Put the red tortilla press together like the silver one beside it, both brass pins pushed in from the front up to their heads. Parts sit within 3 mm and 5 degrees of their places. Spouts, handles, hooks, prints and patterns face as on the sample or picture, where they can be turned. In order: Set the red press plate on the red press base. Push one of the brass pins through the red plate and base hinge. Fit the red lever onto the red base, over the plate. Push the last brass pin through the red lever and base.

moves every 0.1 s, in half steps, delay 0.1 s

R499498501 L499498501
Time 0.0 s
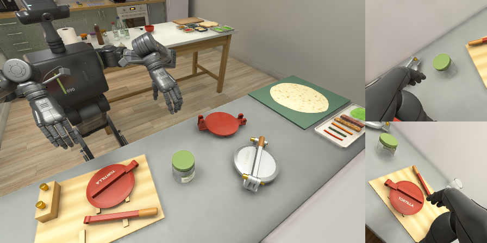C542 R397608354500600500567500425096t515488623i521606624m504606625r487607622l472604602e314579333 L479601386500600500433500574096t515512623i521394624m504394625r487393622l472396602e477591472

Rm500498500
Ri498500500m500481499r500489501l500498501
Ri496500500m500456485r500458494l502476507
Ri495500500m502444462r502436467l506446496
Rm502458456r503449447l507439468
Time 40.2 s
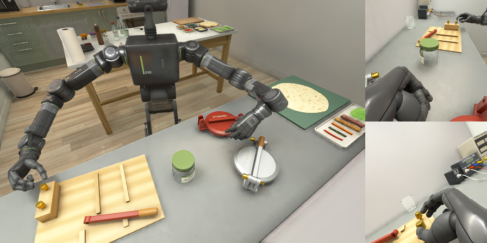C542 R369638325587522456464466413027t515526624i523568625m506568625r490540566l479539559e338620442 L547635379452582531555500584000t521456580i518452625m506456574r490460566l478462560e575614457

R511502498
R517502496
R520504492
R520504492
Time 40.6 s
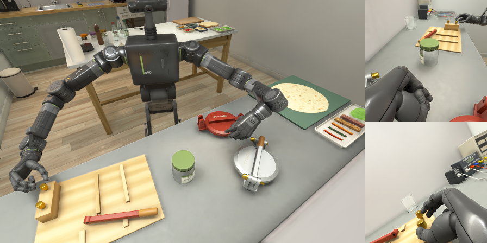C542 R371639324587522456464466413027t515526624i523568625m506568625r490540566l479539559e339621441 L547635379452582531555500584000t521456580i518452625m506456574r490460566l478462560e575614457

R515504495
R511502498
hold
hold
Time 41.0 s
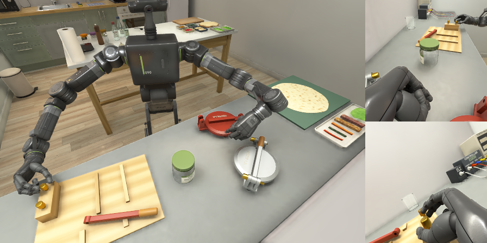C542 R375641322587522456464466413027t515526624i523568625m506568625r490540566l479539559e341622439 L547635379452582531555500584000t521456580i518452625m506456574r490460566l478462560e575614457

Rt500502500i500499500m500499500
Rt500506500i500495500m500495500
hold
Rt500505500i500495500m500495500
Rt500505500i500495500m500495500
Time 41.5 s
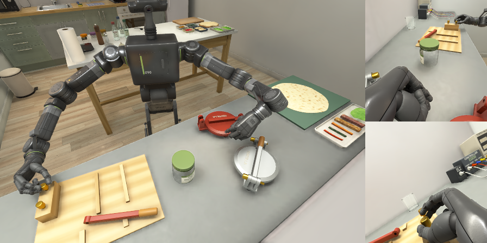C542 R374641322587522456464466413017t515531625i523563625m506563625r490540566l479539559e341622439 L547635379452582531555500584000t521456580i518452625m506456574r490460566l478462560e575614457

Rt500500499i500495500m501500500
Rt500499500i500495500
Ri500495500
Ri500494500
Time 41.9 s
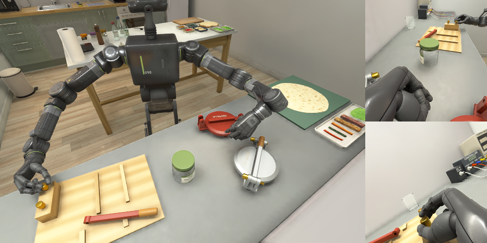C542 R374641322587522456464466413015t515531625i524557626m507563625r490540566l479539559e341622439 L547635379452582531555500584000t521456580i518452625m506456574r490460566l478462560e575614457

Ri500494500m499500500
Rt500504499i500498499m499498499
Rt500509498i499497498m499496499r500500498l500500498
R502498500m500496499r500500497
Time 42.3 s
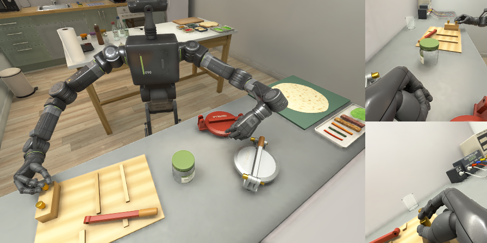C542 R374641322587522456464466413012t515531625i524553626m506563625r490540566l479539559e341622439 L547635379452582531555500584000t521456580i518452625m506456574r490460566l478462560e575614457

Rt501508498m500496499l501500497
Rt501508498i499497499m500494498r500500497
Rt501509498r500500497l501501498
Rl500500498
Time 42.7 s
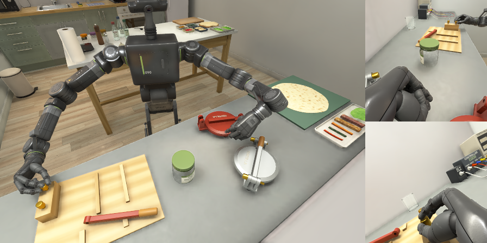C542 R375641322587522456464466413009t515534624i523553625m506562625r490540562l479540556e341622439 L547635379452582531555500584000t521456580i518452625m506456574r490460566l478462560e575614457

Rr500500497l500500498
R500490502l500500498
R500478502
R500458502r500501498l500501498
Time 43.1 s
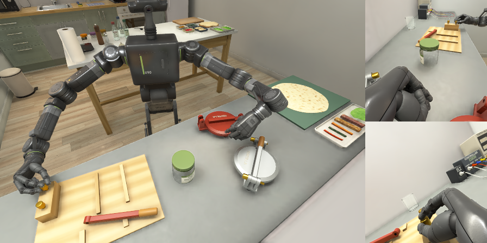C542 R374640322587522456464466413009t515534625i523553625m506562625r490540559l479540554e341622439 L547635379452582531555500584000t521456580i518452625m506456574r490460566l478462560e575614457

R501438504500498500500
R501430504
R501434502t500509497m500493498r500501498l500501499
R501452502t500511496i499496498m500493497l500501499
